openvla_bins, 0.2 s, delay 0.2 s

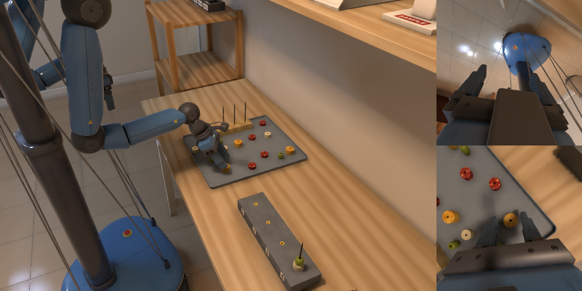R 21 53 1202, 53 71 46, -14 60 -79, 48. L -478 -184 1419, 4 80 60, 60 46 -65, 94. Base. Camera 816, -4 -80 -60

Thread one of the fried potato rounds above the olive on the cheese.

129 130 130 128 128 128 129 128 128 128 128 128 128 255 128 128 128
